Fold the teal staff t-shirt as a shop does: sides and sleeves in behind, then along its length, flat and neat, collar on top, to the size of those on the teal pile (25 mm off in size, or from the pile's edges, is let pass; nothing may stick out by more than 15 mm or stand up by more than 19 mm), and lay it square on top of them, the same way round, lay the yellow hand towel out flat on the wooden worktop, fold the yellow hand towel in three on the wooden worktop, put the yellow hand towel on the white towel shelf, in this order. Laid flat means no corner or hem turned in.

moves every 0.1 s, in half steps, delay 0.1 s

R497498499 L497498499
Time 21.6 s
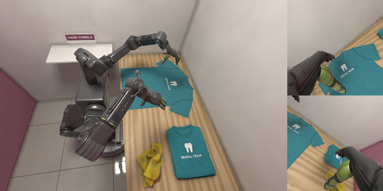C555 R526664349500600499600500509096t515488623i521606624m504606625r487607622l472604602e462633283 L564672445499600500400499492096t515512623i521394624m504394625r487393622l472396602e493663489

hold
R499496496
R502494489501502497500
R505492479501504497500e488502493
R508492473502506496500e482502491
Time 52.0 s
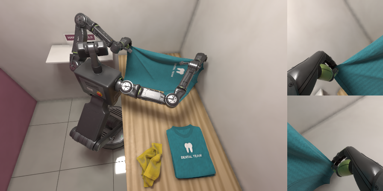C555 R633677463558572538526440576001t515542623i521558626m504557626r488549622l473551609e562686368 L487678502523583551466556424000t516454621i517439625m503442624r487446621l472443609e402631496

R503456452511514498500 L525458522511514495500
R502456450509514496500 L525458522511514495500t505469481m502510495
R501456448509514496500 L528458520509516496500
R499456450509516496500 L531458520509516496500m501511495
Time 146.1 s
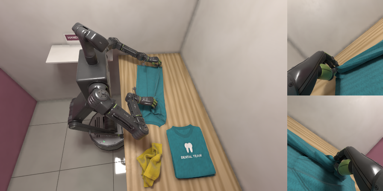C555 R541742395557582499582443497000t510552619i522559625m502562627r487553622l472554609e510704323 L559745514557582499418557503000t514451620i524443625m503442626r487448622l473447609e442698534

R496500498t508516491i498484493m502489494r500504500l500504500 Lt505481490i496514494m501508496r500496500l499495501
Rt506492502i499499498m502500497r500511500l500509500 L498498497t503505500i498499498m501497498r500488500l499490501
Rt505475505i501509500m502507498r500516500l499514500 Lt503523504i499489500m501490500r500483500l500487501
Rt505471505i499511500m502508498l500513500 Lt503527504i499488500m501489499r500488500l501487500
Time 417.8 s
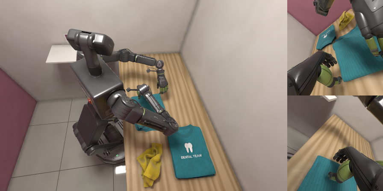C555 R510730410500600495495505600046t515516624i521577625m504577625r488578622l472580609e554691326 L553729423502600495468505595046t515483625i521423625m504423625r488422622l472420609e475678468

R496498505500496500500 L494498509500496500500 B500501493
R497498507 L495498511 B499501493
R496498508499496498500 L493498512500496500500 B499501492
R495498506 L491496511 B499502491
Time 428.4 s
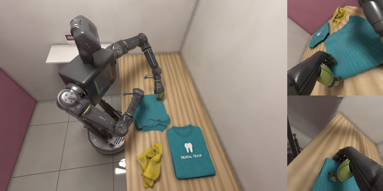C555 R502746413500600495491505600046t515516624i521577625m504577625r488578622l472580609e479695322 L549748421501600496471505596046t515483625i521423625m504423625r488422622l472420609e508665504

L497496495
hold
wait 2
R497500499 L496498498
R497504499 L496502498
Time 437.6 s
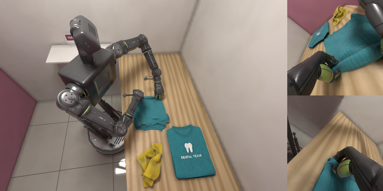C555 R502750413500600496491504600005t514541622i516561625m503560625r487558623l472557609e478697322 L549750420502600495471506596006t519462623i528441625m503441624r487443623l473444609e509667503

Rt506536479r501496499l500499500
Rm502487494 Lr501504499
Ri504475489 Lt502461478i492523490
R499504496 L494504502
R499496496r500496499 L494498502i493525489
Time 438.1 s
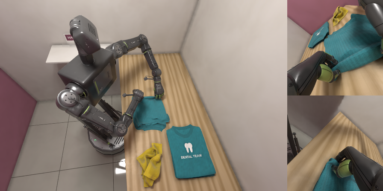C555 R502750413501600496491504600004t516541622i521561626m505560625r487558623l472556609e478697322 L548750420501600495471505596005t518460623i520439626m503442624r488445623l473445609e509667503

R497486492t505536479r501491496 L497488499i499527488
R497472492 L499474496i500528488l500501500
R496458491l500499500 L499460491m501512495
R497448488503500501500t504536478m500487494 L498450489502500499500r500502499
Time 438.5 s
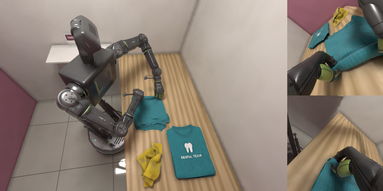C555 R502745412500600495491505600004t517541623i523561626m505560625r487554622l472556609e479695320 L549746420501600495471505596005t519460623i522439626m504442624r488446622l473445609e508665504

R498444487503502501500 L499444488t502463478
R499444484 L500442483r500502499
R499444481503502501500 L499444481t502462478m501512495
R501444480 L500446483
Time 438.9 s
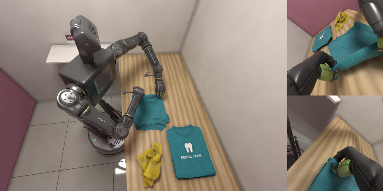C555 R502733408500600497493503600004t517541623i523561626m504560625r487554621l472555609e480690316 L549734416501600496471504596004t519460623i522439626m503442625r488447622l473446609e508662504

R501444480503502501500 L500444483i497528487l500501500
R499444484 L500444483t502462477i497529487r500502500
R500444486503502501500 L500444483m501513494
R499444488 L500444486
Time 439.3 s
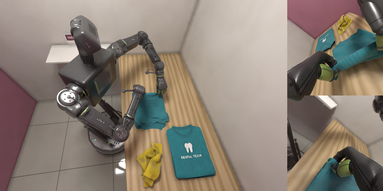C555 R503721405500600499494501600004t517541623i523561626m504560625r487554621l472555609e482685312 L549722413501600496471504596004t520460623i523439626m503443625r487447622l473447609e509661504

R500444493503502501500 L500444490t502461477
R502444496503504501500 L502444496r500502499l500501500
R503444498503504501500 L503444498497498499500
R504444499504502499500 L506442498i497530487
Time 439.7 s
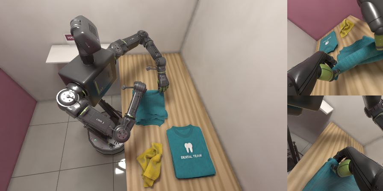C555 R504709404500600501496499600004t517541623i523561626m504559625r487554621l472555609e484680311 L550710412501600495471505596004t520460623i523438627m503443625r487448622l473447609e509658504

R508442502504504499500 L509442499t502461476
R511442502504504499500 L513442498499500498500
R516442501504504499500e515466504 L515442497497498499500m502513494r500502500
R516444501 L516444499497498499500
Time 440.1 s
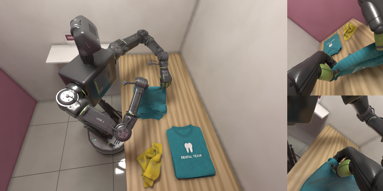C555 R507697404500600505499495600004t517541623i523561626m504559625r487554621l472555609e486674311 L554698411502600493470507595004t519459623i520438627m503443625r487448622l473448609e511657504

R516444501506504501500 L517444500l500501500
R517446503 L517444500499498498500e512488492
R518446502504504499500 L518446502497498499500
R519448504504504499500 L520448501496498498500
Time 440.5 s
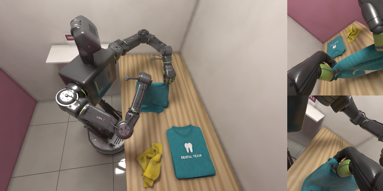C555 R511685405500600508501492600004t517541622i523561626m504559625r487554621l472555609e489667313 L558686412502600492470509595004t519460623i520439627m505443626r487449622l472448609e513655502

R521448505504506499500 L521448503
R523446509504506499500e512458511 L524446507497498499500
R525446512506506498500e512440507 L527446511496498498500
R527450515506506498500e508428502 L528448512496498498500
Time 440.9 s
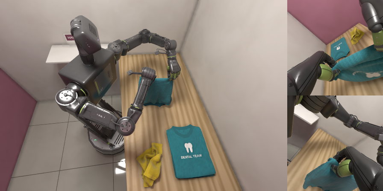C555 R517674407500599511505489599004t517541622i523561626m504559625r487554621l472555609e491658314 L564675413503599489469512594004t519460623i520439627m505443626r487449622l472449609e515654500

R530456519506508498500e507432507 L530454516496498498500
R532464522504508499500e506446515 L532462519e507498495
R535474522504508499500e506458523 L535474520497498499500
R537484523504508499500e505462521 L538484520497498499500i499531486
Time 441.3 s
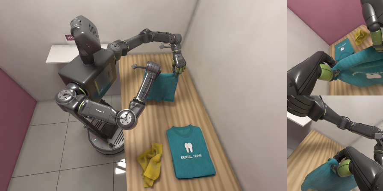C555 R526666413501599515512485598004t517541622i523561626m504559625r487554621l472555609e493645317 L573667418504599486468515594004t519459623i520439627m505443626r487449622l472449609e518653498

R537490523504508499500e505466525 L539488522e509498492
R535492522503508498500e505468528 L538492520499498498500t503460476e511504488
R528500520502506499500e504480527 L530498519499498498500
R521494517502504499500e504478527 L522492514
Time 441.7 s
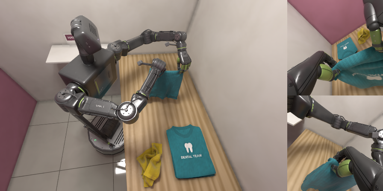C555 R533665418502599517516483597004t516541622i523561626m504559625r487554621l472555609e494639323 L580666422505599485467516593004t519459623i521439627m505443626r487449622l472449609e520653496

R512498511502504499500e501488516 L513496508m500514493
L504496502
hold
hold
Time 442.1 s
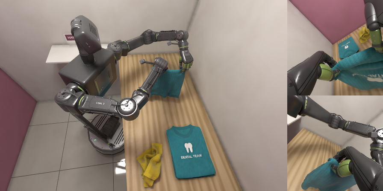C555 R535665419503598517517482597004t516541622i523561626m504559625r487554621l472555609e494637324 L582666423505599485467516593004t519459624i521439627m504443626r487449622l472449609e520653495

R496496498 L497498499
hold
hold
hold
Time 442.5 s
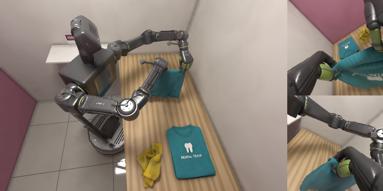C555 R535664419503598517517482597004t516541622i523561626m504559625r487554621l472555609e494637324 L583666423505599485467516593004t519459624i521438627m504443626r487449622l472449609e520653495

hold
R496498498
hold
hold
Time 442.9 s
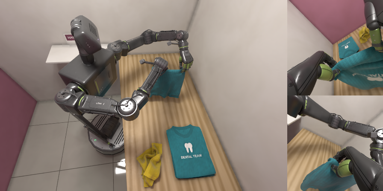C555 R535665419503598517517482597004t516541622i523561626m504559625r487554621l472555609e494637324 L583666423505599485467516593004t519459624i521438627m504443626r487449622l472449609e520653495

hold
hold
hold
hold
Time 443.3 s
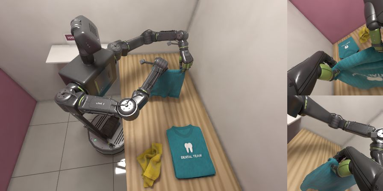C555 R535665419503598517517482597004t516541622i523561626m504559625r487554621l472555609e494637324 L583666423505599485467516593004t519459624i521438627m504443626r487449622l472449609e520653495

hold
hold
hold
hold
hold
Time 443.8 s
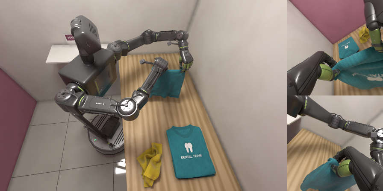C555 R535665419503598517517482597004t516541622i523561626m504559625r487554621l472555609e494637324 L583666423505599485467516593004t519459624i521438627m504443626r487449622l472449609e520653495

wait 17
B506500500
B516499500
B528498500
B538498499
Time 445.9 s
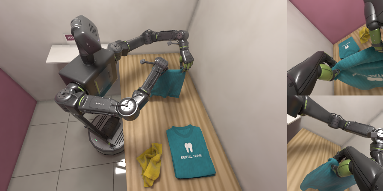C555 R540664417503598517517483597004t516541622i523561626m504559625r487554621l472555609e499637321 L587665421506599484467517593004t519459624i521438627m504443626r487449622l472449609e526653492

B544498499
B546497499
B544497499
B539498499
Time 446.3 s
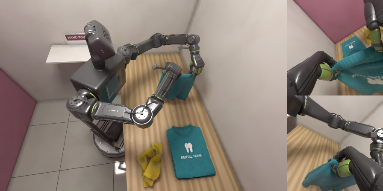C555 R560665406502598518518482597004t516541622i523561626m504559625r487554621l472555609e516637312 L607667410505599485467516593004t519459624i521438627m504443626r487449622l472449609e544653482

R485494503499500498500 B530498500
B518499500
hold
hold
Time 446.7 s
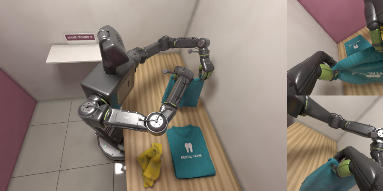C555 R567665402503598517518483597004t516541622i523561626m504559625r487554621l472555609e524636308 L614666406505599485467516593004t519459624i521438627m504443626r487449622l472449609e551653479

hold
hold
R505500494
hold
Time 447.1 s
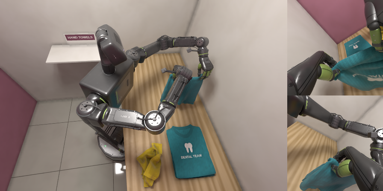C555 R565664403503599517518483597004t516541622i523561626m504559625r487554621l472555609e524637308 L612666407505599485467516593004t519459624i521438627m504443626r487449622l472449609e551653479

hold
hold
hold
hold
